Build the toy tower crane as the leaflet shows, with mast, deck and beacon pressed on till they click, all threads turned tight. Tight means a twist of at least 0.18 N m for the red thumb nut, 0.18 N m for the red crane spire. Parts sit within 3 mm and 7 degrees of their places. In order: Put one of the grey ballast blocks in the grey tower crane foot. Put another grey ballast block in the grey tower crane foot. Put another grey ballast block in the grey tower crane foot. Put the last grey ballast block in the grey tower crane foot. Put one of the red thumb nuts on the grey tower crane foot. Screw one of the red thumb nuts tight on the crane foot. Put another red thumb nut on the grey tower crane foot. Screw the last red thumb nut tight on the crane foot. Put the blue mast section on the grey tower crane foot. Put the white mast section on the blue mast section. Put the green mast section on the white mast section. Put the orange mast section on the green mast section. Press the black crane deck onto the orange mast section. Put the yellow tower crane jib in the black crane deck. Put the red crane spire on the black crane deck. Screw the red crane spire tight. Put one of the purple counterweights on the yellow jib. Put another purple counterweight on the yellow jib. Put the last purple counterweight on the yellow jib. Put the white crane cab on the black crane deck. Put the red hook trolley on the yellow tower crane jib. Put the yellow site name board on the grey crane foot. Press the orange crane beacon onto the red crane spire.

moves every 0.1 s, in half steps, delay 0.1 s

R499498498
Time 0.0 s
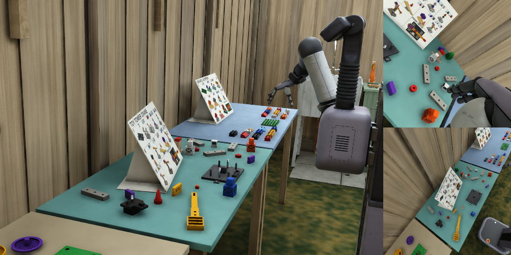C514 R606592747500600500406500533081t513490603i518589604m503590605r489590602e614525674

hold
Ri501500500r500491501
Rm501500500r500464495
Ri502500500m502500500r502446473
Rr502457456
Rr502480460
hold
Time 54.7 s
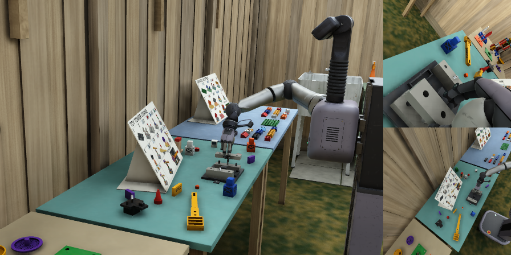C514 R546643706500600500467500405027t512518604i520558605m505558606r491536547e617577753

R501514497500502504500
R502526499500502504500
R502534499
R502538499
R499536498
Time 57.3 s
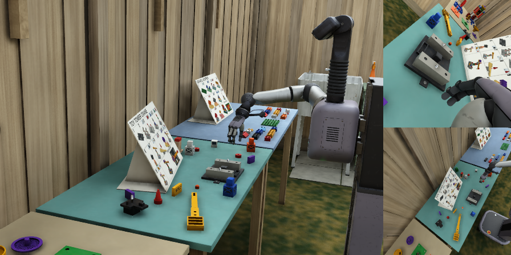C514 R559638744499600500432499427050t512508604i520570605m505571605r492534555e647582758

R522576561502518499500
R512556532502510499500
hold
hold
hold
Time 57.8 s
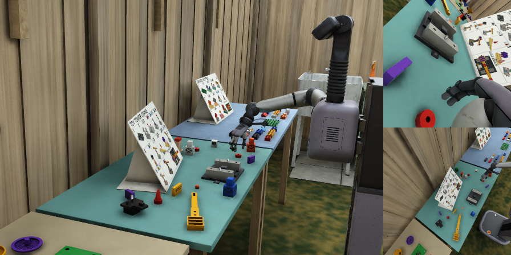C514 R563650754500600500425500434050t512508604i520570605m505571605r492534555e648585758

hold
hold
R499518498t500506500i500495500m500495500
R501536497
R501544497i500495500m500495500
R501538497t500504500i500495500m500495500
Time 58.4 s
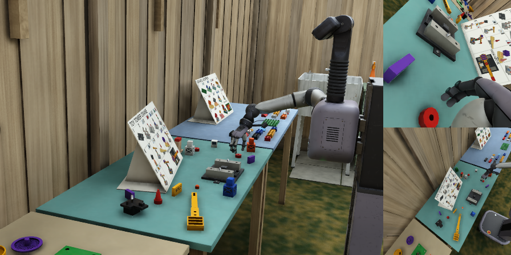C514 R563653754500600500425500434041t513513604i520566605m505567605r492534555e647585758

R499524498t500504500i500495500m500495500
Rt500504500i500496500m500496500
Rt500504500i500496500m500496500
Rt500504500i500496500m500496500
Rt500504500i500496500m501496500
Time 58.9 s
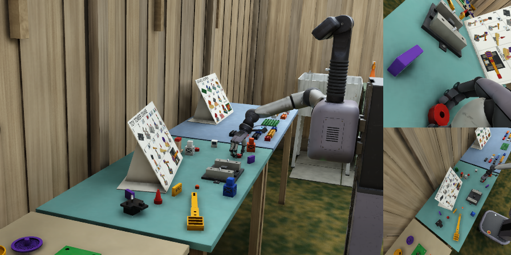C514 R563657754500600500425500434030t513518604i520559605m505560605r492534555e646585758

Rt500504500i500496500m501496500
Rt500501500i500496500m500496500
Ri500499500m499500500
Rt500507498i500498499m500498499r500500499
Rt501514496i499496498m500496498r500500497
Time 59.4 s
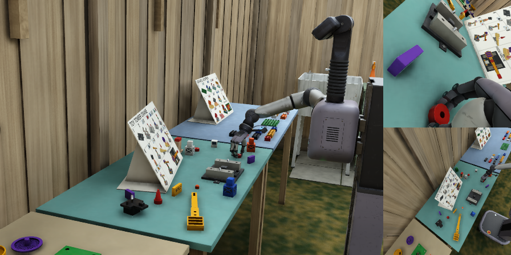C514 R563657754500600500425500434025t513519605i520556605m505557605r492534555e646585758

Rt501517496i499493498m500494498
Rt501514496m500493497
Rr500500498
Rr500500498
R502492499r500500498
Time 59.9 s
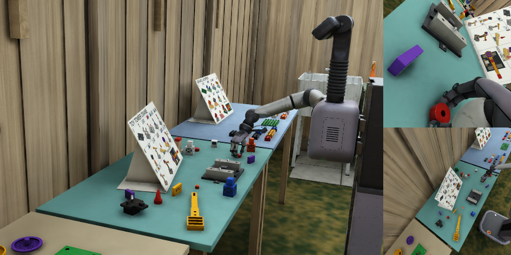C514 R563657754500600500425500434022t513522604i520556605m506557605r492534552e646585758

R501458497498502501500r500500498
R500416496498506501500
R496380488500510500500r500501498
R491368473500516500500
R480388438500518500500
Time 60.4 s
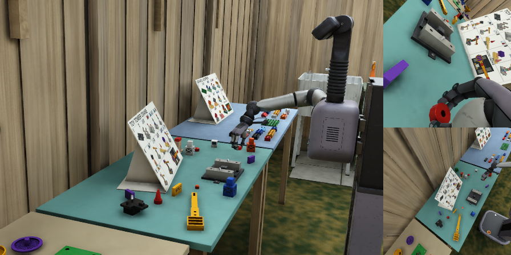C514 R563642753500600500422500438022t513522604i520556605m506557605r492535549e651584758

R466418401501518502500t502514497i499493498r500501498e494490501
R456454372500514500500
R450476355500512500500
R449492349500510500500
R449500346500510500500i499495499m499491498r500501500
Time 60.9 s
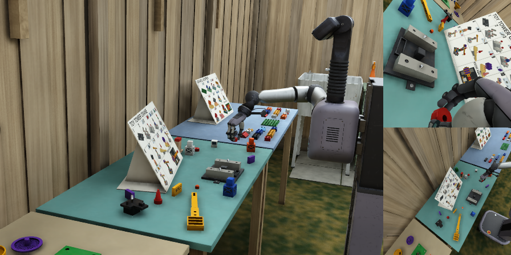C514 R555632733500600501416500445015t514526603i520551604m506556604r491536547e647581758

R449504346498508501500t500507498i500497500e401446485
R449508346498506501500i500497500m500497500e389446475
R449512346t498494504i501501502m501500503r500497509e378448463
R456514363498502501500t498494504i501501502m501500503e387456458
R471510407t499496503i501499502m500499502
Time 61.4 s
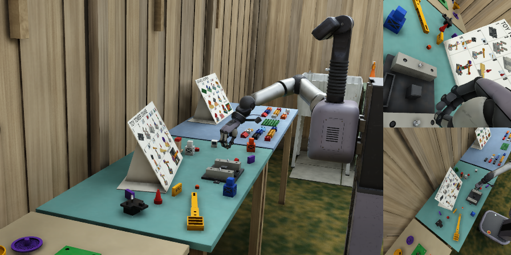C514 R544633701500600501414501449005t513532604i520549605m506549605r492533553e622568753

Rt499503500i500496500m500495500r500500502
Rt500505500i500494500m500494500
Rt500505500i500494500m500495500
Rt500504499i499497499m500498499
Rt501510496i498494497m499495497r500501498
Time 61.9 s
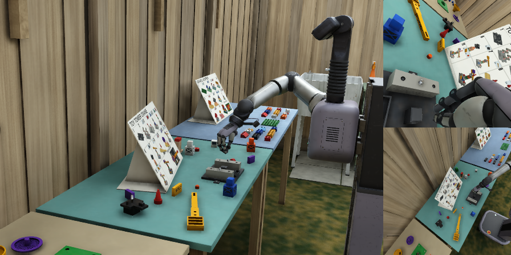C514 R542634695500600500414500449000t513535605i520543606m506544606r492533555e618567750

Rt501515494i498493497m499492496r500500497
Rt501505498i500497499m500497499
Rt501503500i500498500r500500498
R508502516500496500500t500501500i499500500m500501500
R523508555500486500500t500491501i500510501m500510501r500500501
R539512595500478500500t500478501i501521501m501523501r500500503
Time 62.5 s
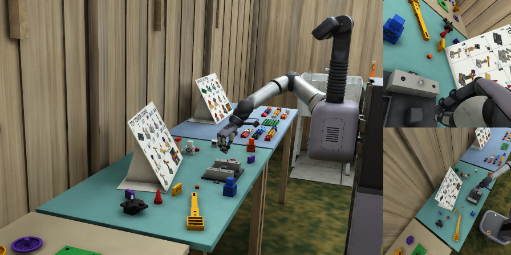C514 R542634695500600500414500449000t513536605i520543605m506543605r492534552e618567751

R550512621500472500500t500473500i501524500m500525500
R553516628500468500500i499519499r500500502
R554522625500468500500m499509499
R547536611500470500500
R535554583500478500500
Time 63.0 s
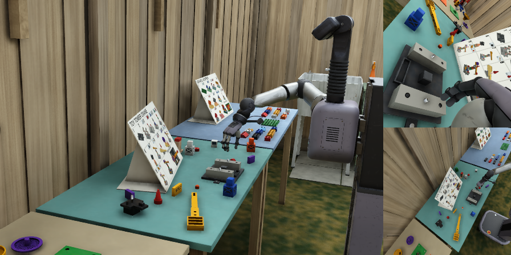C514 R551637717500600500424500435047t513510605i520569605m506569605r492534555e635577757

R523558554502486499500
R511544526502492499500
hold
hold
hold
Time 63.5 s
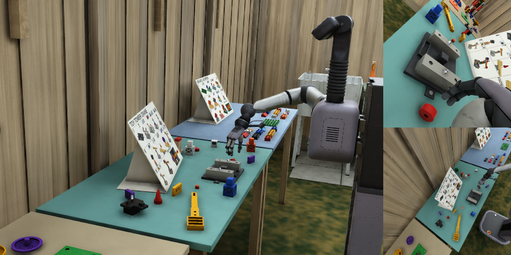C514 R556646728500600500431500427050t513508604i520570605m505571605r492534555e640581758

hold
R504518498
R505536497500498500500
R507542501
R507534505
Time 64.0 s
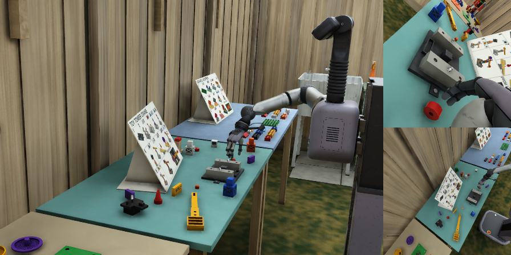C514 R556650728500600500432500427050t513508604i520570605m505571605r492534555e639582758

R509518509
R512504510
R514496511
R513492512
R504486503
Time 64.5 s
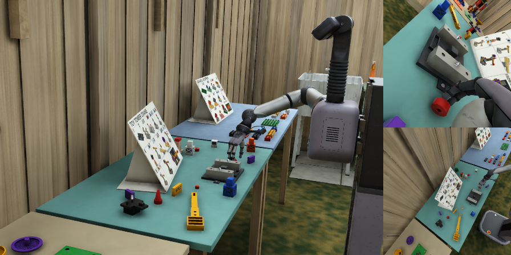C514 R558653730500600500432500427050t513508604i520570605m505571605r492534555e641583758

R494480492
R491480487
hold
hold
hold
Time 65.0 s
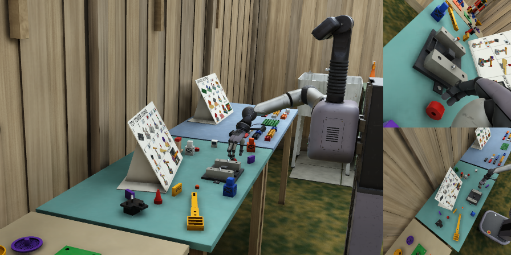C514 R558650730500600500432500427050t513508604i520570605m505571605r492534555e641583758

R499498498
hold
R499500498e503508501
R498512501500496500500
R498524501500492500500
R498526501
R501522502
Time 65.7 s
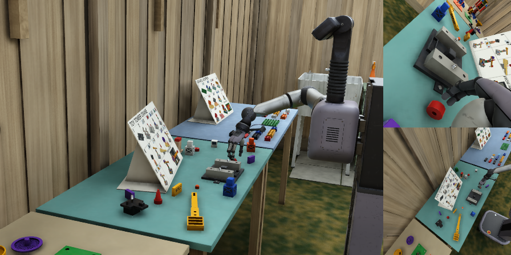C514 R558651730500600500433500426050t513508604i520570605m505571605r492534555e640584758

R504512503
R507504505
R509496509
R510490511
R511486512
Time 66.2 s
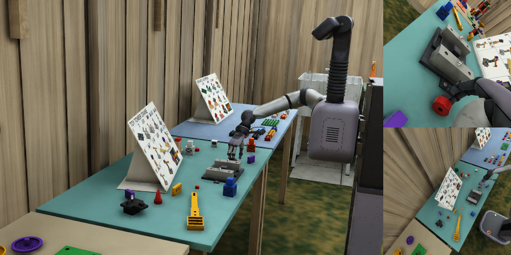C514 R558654731500600500435500424050t513508604i520570605m505571605r492534555e640584758

R511486512
R513486512
R509486509
R498484496502498499500
R488486486
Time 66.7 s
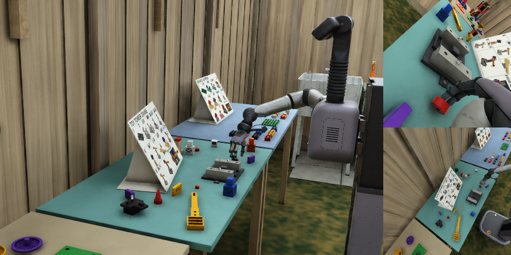C514 R560651734500600500435500424050t513508604i520570605m505571605r492534555e644585758

R487490482
R491494487
hold
hold
hold
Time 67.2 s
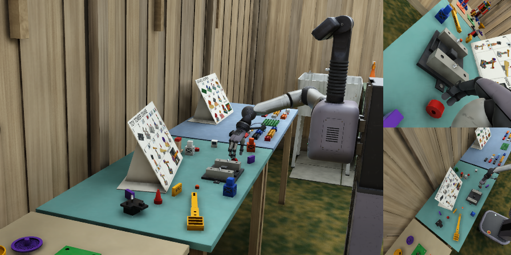C514 R559650732500600500435500424050t513508604i520570605m505571605r492534555e642584758

R501488497504514504500
R500480496509528509500
R499478494513538513500
R498484492514544515500
R497492490516544514500
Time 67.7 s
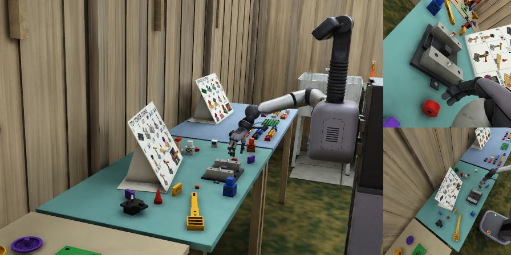C514 R559648731496600507423501436050t513508604i520570605m505571605r492534555e647584758

R497494490515546512500
R496496488517546512500
R496498491519546511500
R496498491521546510500
R494500492521546510500
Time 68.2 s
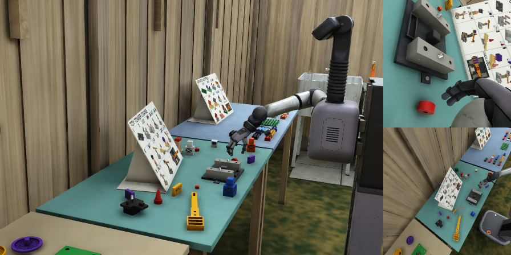C514 R558647730493597521407502463050t513508604i520570605m505571605r492534555e649585758

R494500492520546508500
R493500490520546508500
R493498490521546505500
R493500490520546504500
R492500493521546503500e414484490
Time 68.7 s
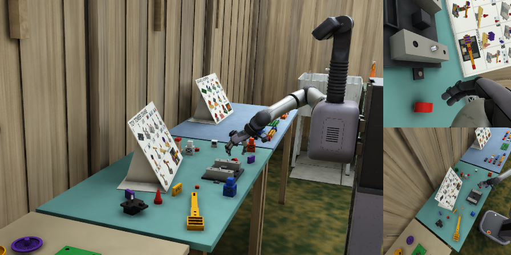C514 R557647729498594535400501490050t513508604i520570605m505571605r492534555e642582758

R494500492521546501500
R494500492522546500500
R494500492521546498500
R491500491521546496500
R492502493521546494500
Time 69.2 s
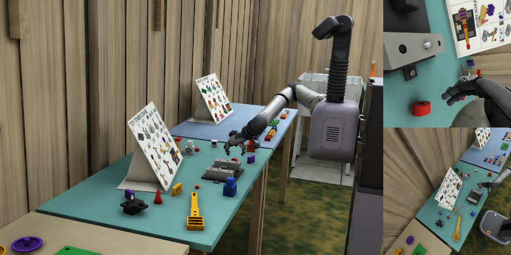C514 R556648729513587547403501525050t513508604i520570605m505571605r492534555e620578754

R494502492521546494500
R494502492521546492500
R494502492520546490500
R492500493518544491500
R495500494513532494500
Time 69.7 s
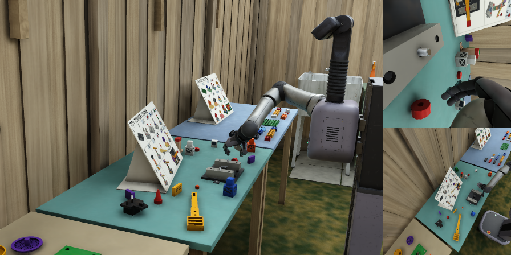C514 R556648728531580552414500551050t513508604i520570605m505571605r492534555e606578748

hold
hold
R501498497502502499500
hold
hold
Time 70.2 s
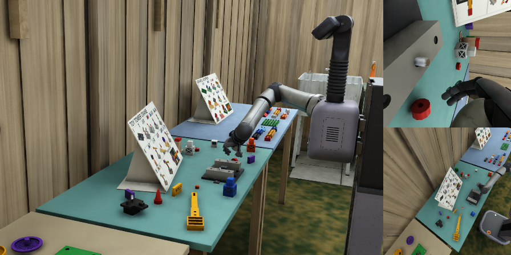C514 R555648728539577551420500561050t513508604i520570605m505571605r492534555e600579743

R502520499501504497500t500505500i500496500m500496500e488498490
R503540501501508497500t500506500i500495500m500495500e477500480
R501548502i500495500m500495500
R500542500t500504500i500495500m500495500
R502526499t500504500i500495500m500495500
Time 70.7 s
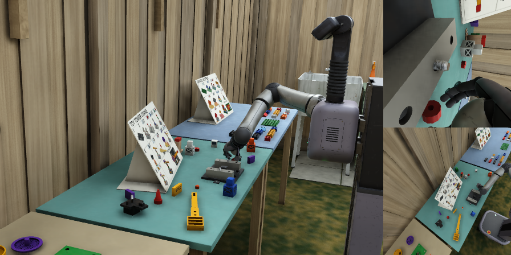C514 R556654728541576550422501563039t513514604i520565605m505565605r492534555e596579741

Rt500504500i500495500m500495500
R502504499t500504500i500495500m500495500
Rt500504500i500495500m500495500
Rt500504500i500495500m500495500
Rt500504500i500495500m500495500
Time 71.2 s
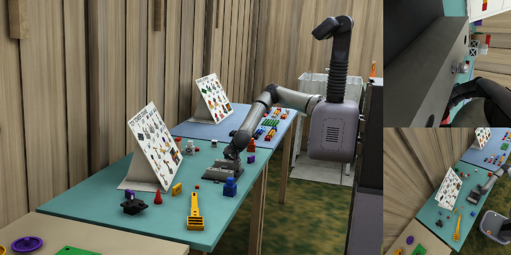C514 R556656728541576550423501563027t513519605i520558605m505558605r492534555e596580740

Rt500501500i500499500m500499500
Rt500507498i500497499m500497499
Rt501514496i499494498m500495497r500500498
Rt501518495i499492498m500492497
Ri499492498r500500497
Ri499491497m500492497
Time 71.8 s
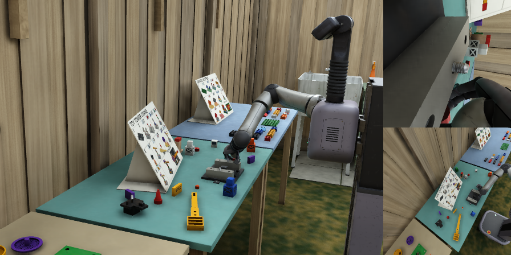C514 R556656728541576550423501563023t513521604i520556605m505557605r492534553e596580740

Rr500500498
Rt502517496r500500498
hold
R501492497497502504500i499492498r500500498
R501486497493502508500
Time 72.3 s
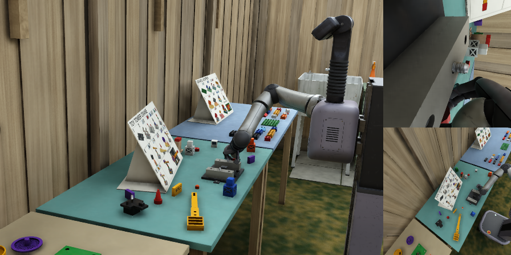C514 R556656728541576550423501563023t512521604i520556605m506556605r492534551e596580740

R502480499481500516500t502517495r500501498
R504480503471500523500
R504484504463500530500
R504488504461500533500r500501499
R504492504459500534500
